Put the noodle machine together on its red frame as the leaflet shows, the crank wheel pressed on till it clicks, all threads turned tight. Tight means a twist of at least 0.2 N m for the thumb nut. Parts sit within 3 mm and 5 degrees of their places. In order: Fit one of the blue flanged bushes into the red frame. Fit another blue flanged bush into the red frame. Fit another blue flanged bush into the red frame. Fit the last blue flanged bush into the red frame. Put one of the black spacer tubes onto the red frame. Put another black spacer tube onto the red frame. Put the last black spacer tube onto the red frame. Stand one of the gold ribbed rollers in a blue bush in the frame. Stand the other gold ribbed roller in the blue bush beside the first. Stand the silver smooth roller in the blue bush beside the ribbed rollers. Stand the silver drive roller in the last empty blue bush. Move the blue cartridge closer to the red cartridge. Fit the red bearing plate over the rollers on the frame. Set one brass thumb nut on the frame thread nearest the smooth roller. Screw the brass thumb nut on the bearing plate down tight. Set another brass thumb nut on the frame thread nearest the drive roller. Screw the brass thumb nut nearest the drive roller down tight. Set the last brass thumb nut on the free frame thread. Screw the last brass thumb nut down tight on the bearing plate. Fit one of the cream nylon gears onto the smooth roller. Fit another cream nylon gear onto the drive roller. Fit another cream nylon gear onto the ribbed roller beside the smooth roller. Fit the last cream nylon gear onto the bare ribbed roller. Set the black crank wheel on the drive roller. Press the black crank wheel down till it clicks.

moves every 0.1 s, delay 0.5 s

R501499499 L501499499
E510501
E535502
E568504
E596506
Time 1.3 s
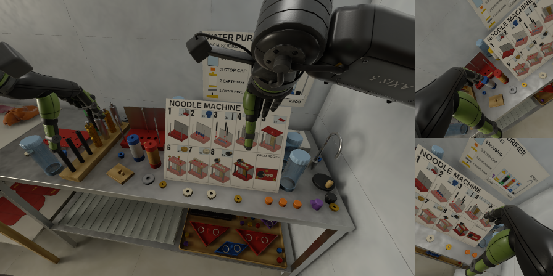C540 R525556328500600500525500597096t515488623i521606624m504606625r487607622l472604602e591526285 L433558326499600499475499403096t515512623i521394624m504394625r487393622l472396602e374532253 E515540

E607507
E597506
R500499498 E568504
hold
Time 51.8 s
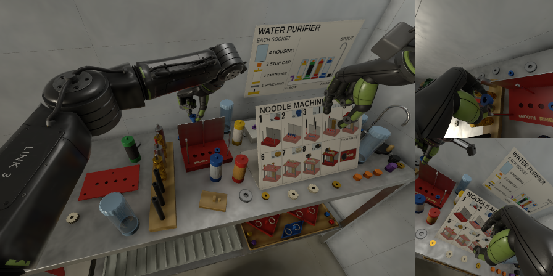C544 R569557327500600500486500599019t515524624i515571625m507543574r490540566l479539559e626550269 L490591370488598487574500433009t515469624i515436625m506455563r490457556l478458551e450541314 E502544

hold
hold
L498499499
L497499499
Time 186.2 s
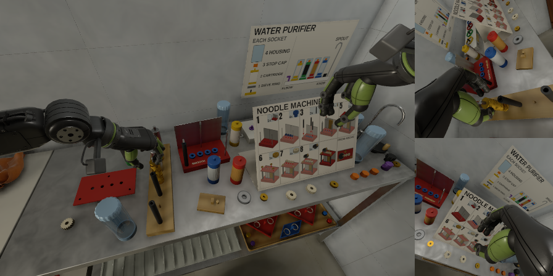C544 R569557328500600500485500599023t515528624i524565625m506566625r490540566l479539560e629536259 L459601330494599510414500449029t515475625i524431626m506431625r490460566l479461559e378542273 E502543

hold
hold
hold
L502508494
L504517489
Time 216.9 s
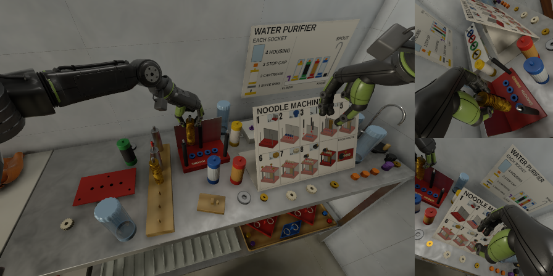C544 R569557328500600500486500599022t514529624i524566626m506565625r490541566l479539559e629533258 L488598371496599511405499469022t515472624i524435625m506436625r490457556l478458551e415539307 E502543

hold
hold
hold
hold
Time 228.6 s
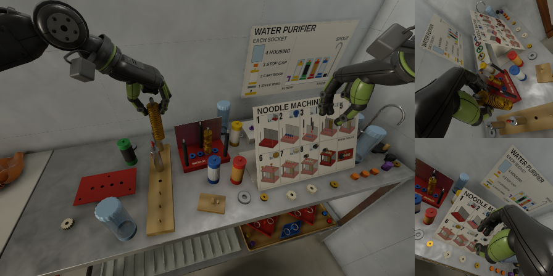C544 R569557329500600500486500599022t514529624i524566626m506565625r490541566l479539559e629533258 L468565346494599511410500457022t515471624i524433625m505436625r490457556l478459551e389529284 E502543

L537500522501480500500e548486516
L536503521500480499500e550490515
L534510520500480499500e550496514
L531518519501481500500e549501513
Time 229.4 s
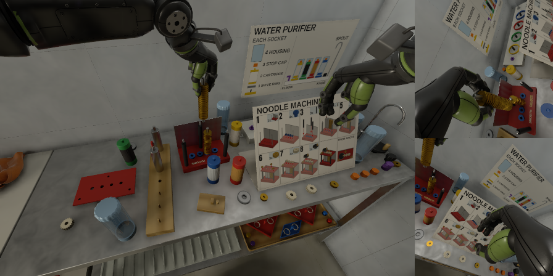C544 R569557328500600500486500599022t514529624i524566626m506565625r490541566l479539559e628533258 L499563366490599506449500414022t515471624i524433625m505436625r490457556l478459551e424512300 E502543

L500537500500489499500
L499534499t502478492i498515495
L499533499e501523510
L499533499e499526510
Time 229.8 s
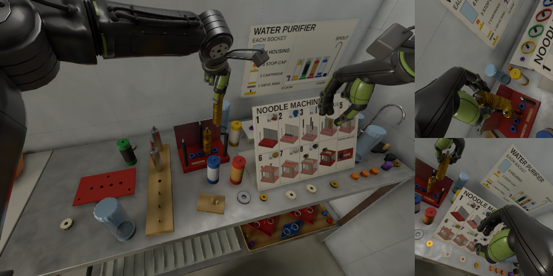C544 R569557328500600500486500599022t514529624i524566626m506565625r490541566l479539559e628533258 L509576373488599503476500403022t515471624i524433625m505436625r490457556l478459551e443514305 E502543

L499531499
L499528499
L499516498
hold
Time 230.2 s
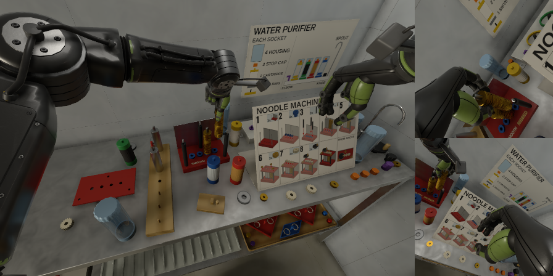C544 R569557328500600500486500599022t514529624i524566626m506565625r490541566l479539559e628533258 L510592373488599501489500401022t515471624i524433625m505436625r490457556l478459551e448523309 E502543

hold
hold
hold
hold
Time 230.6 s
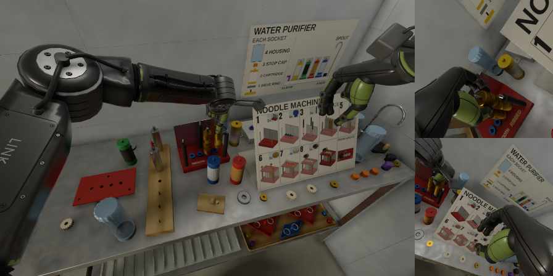C544 R569557328500600500486500599022t514529624i524566626m506565625r490541566l479539559e628533258 L510606373488599501488500401022t515471624i524433625m505436625r490457556l478459551e448532312 E502543

L498497499
hold
hold
hold
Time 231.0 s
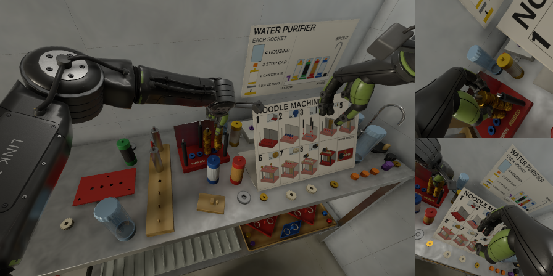C544 R569557328500600500486500599022t514529624i524566626m506565625r490541566l479539559e628533258 L510606373488599501488500401021t515471624i524433625m505436625r490457556l478459551e448533312 E502543

L497500502
L495503506e499510503
L493504507e496512503
L494503505e497511503
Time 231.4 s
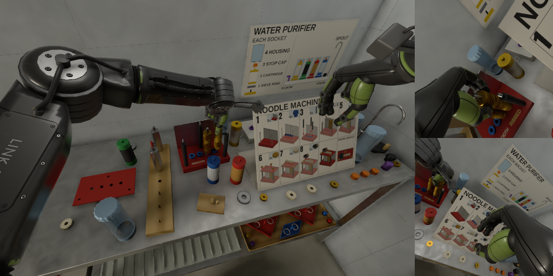C544 R569557328500600500486500599022t514529624i524566626m506565625r490541566l479539559e628533258 L510606373488599501488500401021t515471624i524433625m505436625r490457556l478459551e448532312 E502543

L495501503e499507502
L497500501
L498501500
L499502499
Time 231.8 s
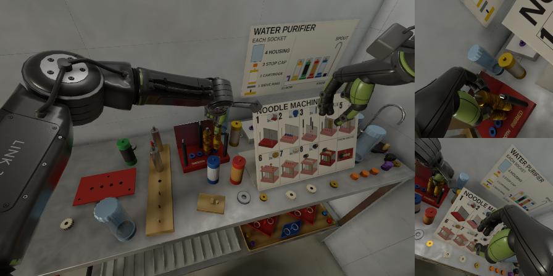C544 R569557328500600500486500599022t514529624i524566626m506565625r490541566l479539559e628533258 L509607375488599501488500401021t515471624i524433625m505436625r490457556l478459551e447534313 E502543

L499504499
L499505499
hold
hold
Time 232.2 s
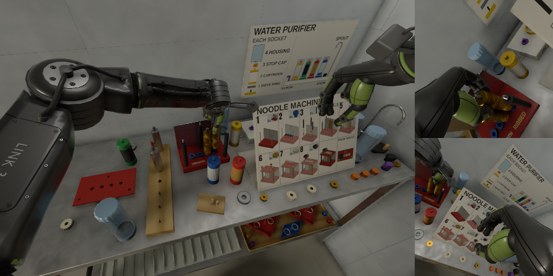C544 R569557328500600500486500599022t514529624i524566626m506565625r490541566l479539559e628533258 L507609376488599501488500401021t515471624i524433625m505436625r490457556l478459551e446537313 E502543

L499498498
hold
hold
hold
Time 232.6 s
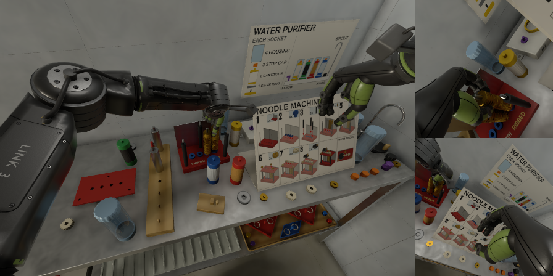C544 R569557328500600500486500599022t514529624i524566626m506565625r490541566l479539559e628533258 L507611377488599501488500401021t515471624i524433625m505436625r490457556l478459551e446538314 E502543

L499501499
L499504499
L499506499
L499505499
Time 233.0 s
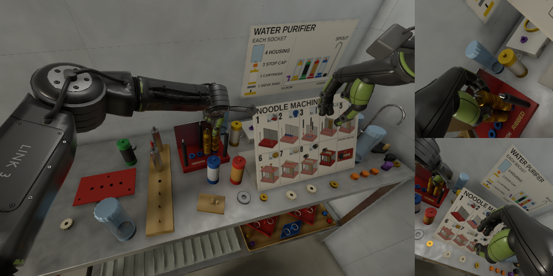C544 R569557328500600500486500599022t514529624i524566626m506565625r490541566l479539559e628533258 L507611376488599501488500401021t515471624i524433625m505436625r490457556l478459551e446539314 E502543

hold
hold
hold
L499500499
L499501499t502484495i498511497m501506498
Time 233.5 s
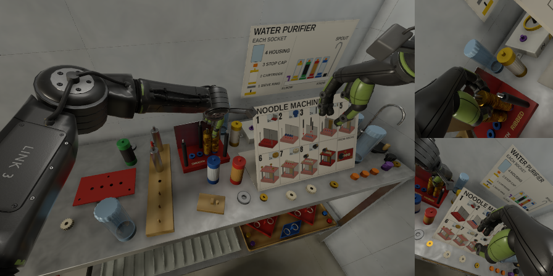C544 R569557328500600500486500599022t514529624i524566626m506565625r490541566l479539559e628533258 L507613377488599501488500401021t515471624i524433625m505436625r490457556l478459551e446540314 E502543

Lt501494499i499504499m500502499
Lt500501500i500499500m500499500
Lt500503500i500497500m499497500
Lt500504500i500495500m500495500
Lt501505500i500495500m500494500r500500503l500500503
Li500498500r500501504l500501503
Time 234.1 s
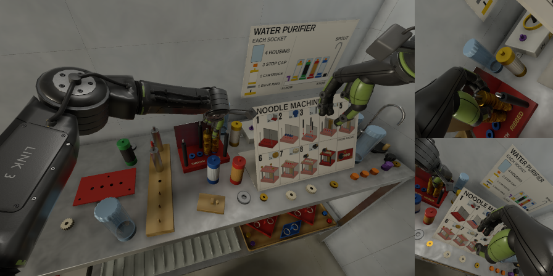C544 R569557328500600500486500599022t514529624i524566626m506565625r490541566l479539559e628533258 L507614377488599501488500401022t514471624i523434625m506436625r490457556l478459551e447540314 E502543

Lr500502507l501502506
Lm501499501r500501504l500501503
Lt500500501r500500503
L499496499r500500502l500500502
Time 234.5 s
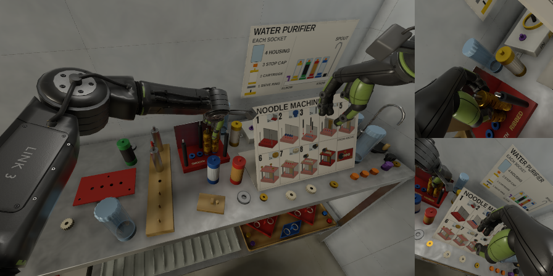C544 R569557329500600500486500599022t514529624i524566626m506565625r490541566l479539559e628533258 L507614377488599501488500401029t514475624i523430625m505433625r490457556l478459551e447541314 E502543

L499484499
L499471499r500500502
L499463499r500500502l501500501
L497460498500499500500e498478494
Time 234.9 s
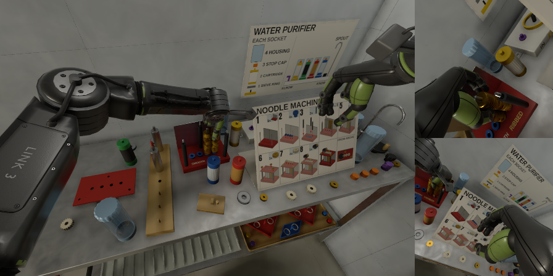C544 R569557328500600500486500599022t514529624i524566626m506565625r490541566l479539559e628533258 L507614377488599501488500401035t515479624i523428625m506428625r490459562l478460556e447541314 E502543

L491456498500498499500r500501501l500500501
L482456498500498498500
L467467499500498497500
L454481499500498497500e461489491
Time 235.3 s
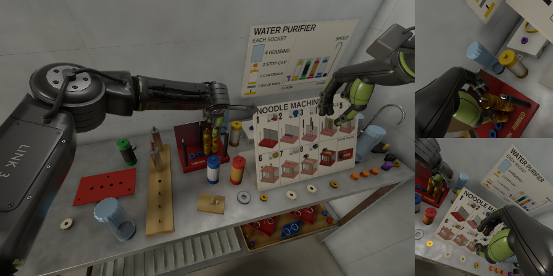C544 R569557328500600500486500599022t514529624i524566626m506565625r490541566l479539559e628533258 L507608377488599501488500401035t515479625i523428625m506428626r490459564l478460558e446538313 E502543

L447495499500497497500
L445503498500497498500
L446508498499497498500
L447508498499497498500e460507486
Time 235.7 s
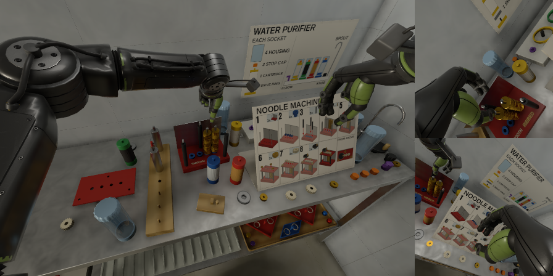C544 R569557328500600500486500599022t514529624i524566626m506565625r490541566l479539559e628533258 L504591377489599501491500400035t515478625i523428625m506428626r490460566l478460559e441528311 E502543

L447508498500497498500e461506483
L446508499500498497500e463508482
L448512499500498497500
L452516498500497498500
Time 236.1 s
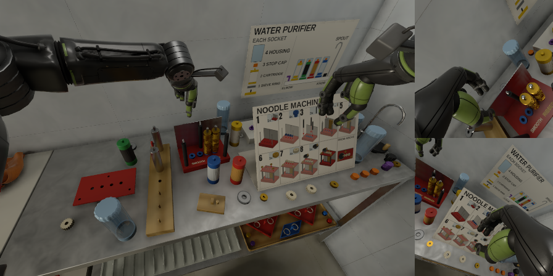C544 R569557328500600500486500599022t514529624i524566626m506565625r490541566l479539559e628533258 L483587376493600501495501400035t515478625i523428625m506428626r490460566l478460559e423526306 E502543

L469523499
L486526499500499499500
L497518499
hold
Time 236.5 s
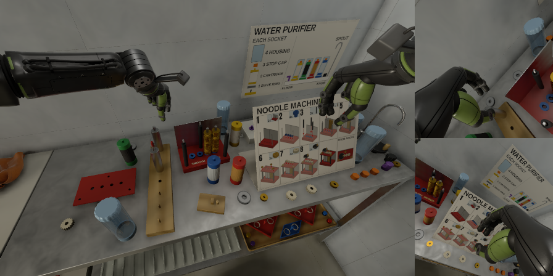C544 R569557328500600500486500599022t514529624i524566626m506565625r490541566l479539559e629534258 L461591376497600500498500400035t515478625i523428625m506428626r490460566l478460559e405529299 E502543

L501499499
hold
hold
hold
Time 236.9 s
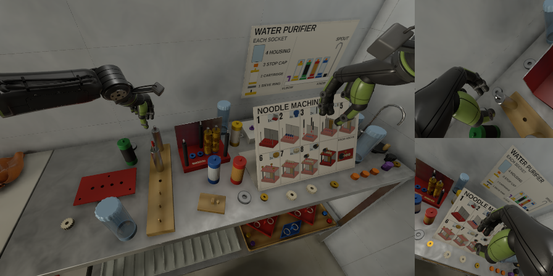C544 R569557329500600500486500599022t514529624i524566626m506565625r490541566l479539559e629533258 L447600375500600500501500400035t515478625i523428625m506428626r490460566l478460559e397536295 E502543

hold
hold
L500499499
hold
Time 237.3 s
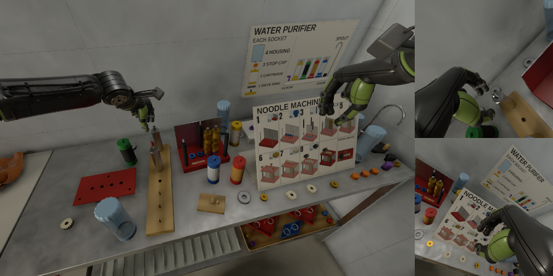C544 R569557328500600500486500599022t514529624i524566626m506565625r490541566l479539559e629533258 L447602375500600500501500400035t515478625i523428625m506428626r490460566l478460559e397536295 E502543

hold
L504509503t500504500i500496500m500496500
L508518506e512505511
L507522506
L504520504
L502520500500499500500
L500517499
L499510498
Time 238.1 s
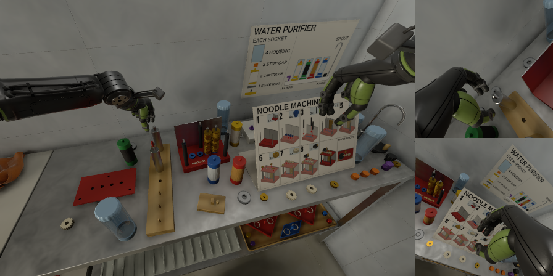C544 R569557329500600500486500599022t514529624i524566626m506565625r490541566l479539559e629533258 L448604376500600500501500400037t515479625i523427625m506427626r490460566l478460559e398537296 E502543

hold
hold
hold
Lt500488500i500512500m500513500
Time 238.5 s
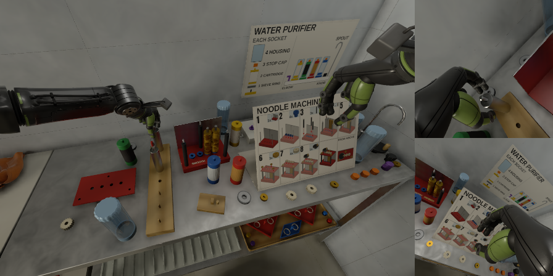C544 R569557328500600500486500599022t514529624i524566626m506565625r490541566l479539559e629533258 L450613378500600500502500400043t515482625i523424625m506424626r490460566l478460559e401541299 E502543

hold
Lt500495499i500501500m500502499
Lt501489497i500503499m500503498r500500498l501500499
Lt502480494i499508497m499508496r500500497l501500497
Lt502475491i499513496m499512495r500500497
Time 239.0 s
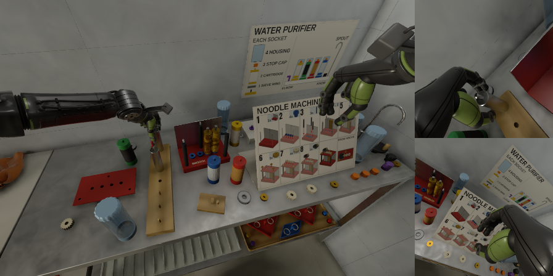C544 R569557328500600500486500599022t514529624i524566626m506565625r490541566l479539559e629533258 L450616378500600500502500400043t515482625i523424625m506424626r490460566l478460559e401542300 E502543

Lt502477492r500500497l500500498
Lt502477492i498512497m500511496r500500497l500500498
Lr500500497l500500498
Lr500500497l501499498
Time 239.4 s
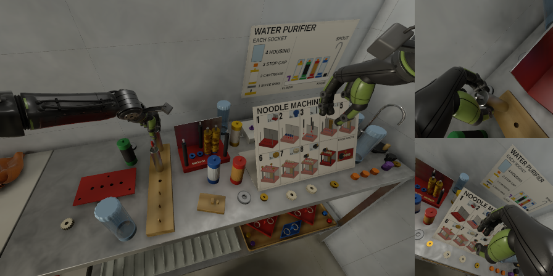C544 R569557328500600500486500599022t514529624i524566626m506565625r490541566l479539559e629533258 L450616378500600500502500400026t515472624i524431625m506432625r490460566l479460559e401542300 E502543

Lr500500497l501499498
L500490499
L500476499r500499498l500500498
L500461499500498500500e500482496
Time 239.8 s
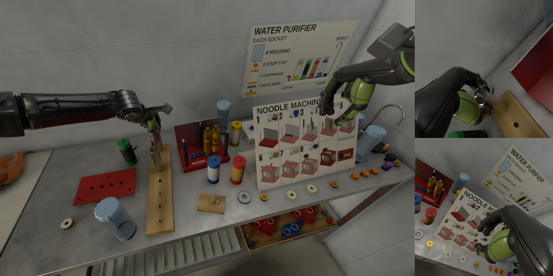C544 R569557328500600500486500599022t514529624i524566626m506565625r490541566l479539559e629533258 L450616378500600500502500400022t515470624i524433625m506434624r490460562l479460556e401542300 E502543

L501452498500493500500e504476497
L507448497500487500500i498513496r499499499l500499499e510474499
L515447495500484500500e518473503
L525450492500482500500e526472506
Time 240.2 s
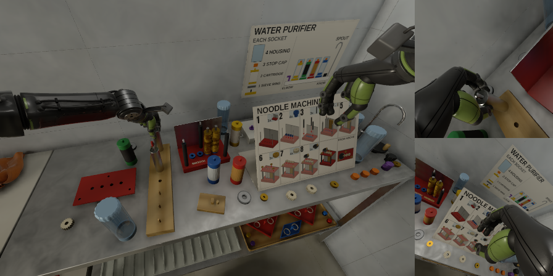C544 R569557328500600500486500599022t514529624i524566626m506565625r490541566l479539559e629533258 L450615378500600500502500400022t515470624i524433625m506434625r491460558l479459553e401542299 E502543

L536457489500481500500r500498499e535474510
L544467487500481500500e544478513
L549476486500481500500e550482513
L552484485499481500500e556487513
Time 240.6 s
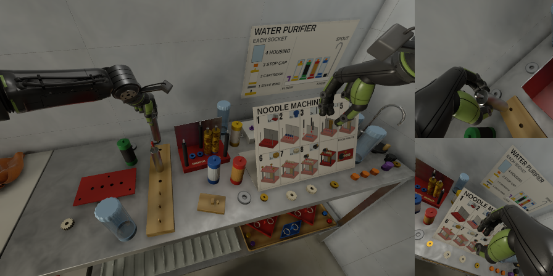C544 R569557328500600500486500599022t514529624i524566626m506565625r490541566l479539559e629534258 L452597377500600500512500401022t515470624i524433625m506434625r490459557l479459552e402533298 E502543

L554490484499481500500e559493512
L546505486500482500500e553502511
L532525490500483500500e543513511
L515536495500487500500e528519510
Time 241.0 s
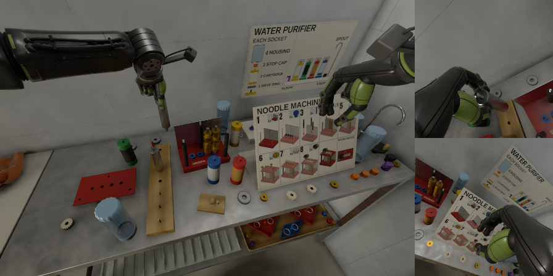C544 R569557328500600500486500599022t514529624i524566626m506565625r490541566l479539559e629534258 L466579374500600500539500408022t515470624i524433625m506434625r490457556l478458551e416522301 E502543

L504537498500493499500e513519508
L499533499e504517507
L498533498e503517507
L499532498e504516506
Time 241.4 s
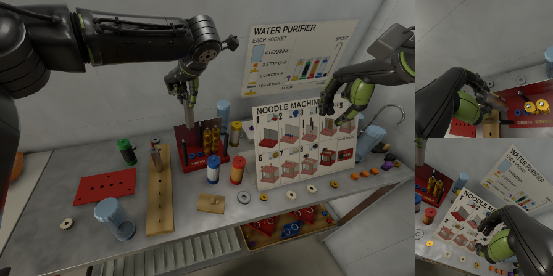C544 R569557328500600500486500599022t514529624i524566626m506565625r490541566l479539559e628533258 L487576368500600500563500422022t515470624i524433625m506434625r490457556l478458551e439518307 E502543

L500530499
L499522499
L498510499500500500500
hold
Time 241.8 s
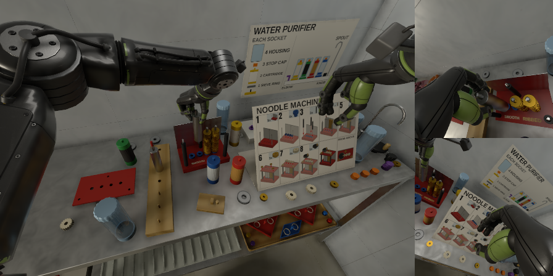C544 R569557328500600500486500599022t514529624i524566626m506565625r490541566l479539559e628533258 L492592367500600500572500431022t515470624i524433625m506434625r490457556l478458551e446526310 E502544

hold
hold
hold
L500500503
